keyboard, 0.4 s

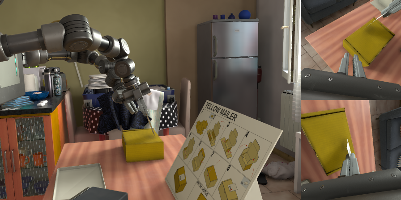R -29 243 1255, 37 93 6, 91 -38 14, 0. L -90 267 1437, 48 74 -47, -70 1 -71, 12. Base. Camera 420, -1 15 99, 100 4 0

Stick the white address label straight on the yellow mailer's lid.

R> a21 f17 s3 i1 l7 x1 L> d55 r3 s35 k2 e13 l2
